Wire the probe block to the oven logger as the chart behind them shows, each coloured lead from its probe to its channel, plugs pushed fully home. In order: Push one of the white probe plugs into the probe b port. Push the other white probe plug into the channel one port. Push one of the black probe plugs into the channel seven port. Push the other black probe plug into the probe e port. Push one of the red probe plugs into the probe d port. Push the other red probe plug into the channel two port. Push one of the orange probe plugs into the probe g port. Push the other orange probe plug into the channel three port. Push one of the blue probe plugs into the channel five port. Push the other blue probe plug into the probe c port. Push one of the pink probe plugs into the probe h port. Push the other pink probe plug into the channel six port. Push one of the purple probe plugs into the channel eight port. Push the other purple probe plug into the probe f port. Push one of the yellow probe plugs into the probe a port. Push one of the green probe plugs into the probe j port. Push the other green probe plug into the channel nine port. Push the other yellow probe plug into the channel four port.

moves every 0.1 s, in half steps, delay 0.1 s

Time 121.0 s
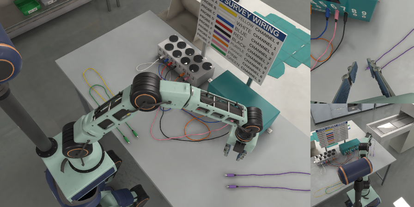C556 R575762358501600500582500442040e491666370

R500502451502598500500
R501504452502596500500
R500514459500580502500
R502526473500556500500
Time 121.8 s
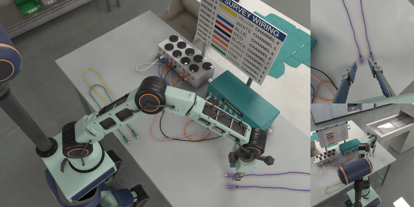C556 R575766345501600501502501400043e495670370

R500500500
hold
R502510501498500500482
R503534505
R504552507498498500480
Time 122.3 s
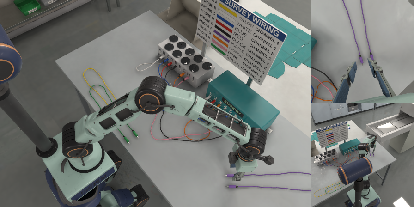C556 R575768345501600500502500400038e496671371

R501554504
R500544502
R500528500
R500514498
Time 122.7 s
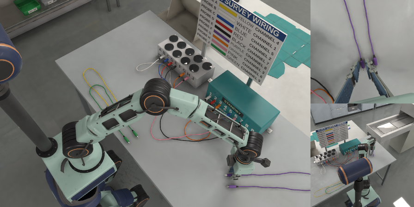C556 R576778346500600500503500400022e499675371

hold
hold
R500504500499500502478
hold
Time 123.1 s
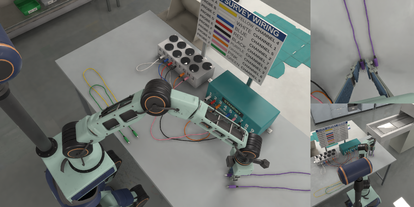C556 R576779346500600500503500400022e499675371

R500504498500500500500
hold
R500502498
hold
